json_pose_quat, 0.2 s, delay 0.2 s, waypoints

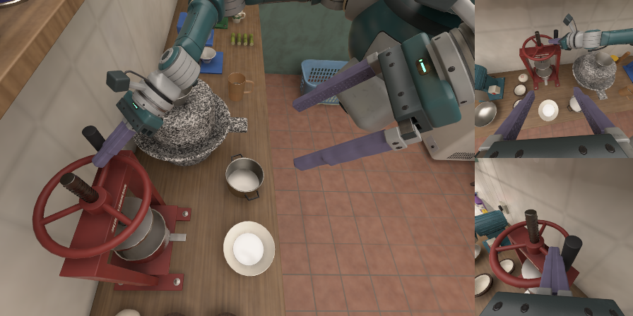R 581 -295 495, 86 -7 -50, -8 -100 0, 0. L 370 -28 655, 38 -53 -76, -77 -64 7, 80. Camera 567 32 882, -40 -34 -85, -71 70 5
{"right": {"position": [0.581, -0.295, 0.495], "rotation": [0.019, 0.866, -0.037, 0.499], "gripper": 0.000}, "left": {"position": [0.370, -0.028, 0.655], "rotation": [0.176, 0.855, -0.386, 0.299], "gripper": 0.080}}

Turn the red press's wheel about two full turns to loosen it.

{"right": {"position": [0.566, -0.290, 0.501], "rotation": [0.020, 0.865, -0.035, 0.500]}, "left": {"position": [0.370, -0.009, 0.616], "rotation": [0.203, 0.888, -0.310, 0.271], "gripper": 0.070}}
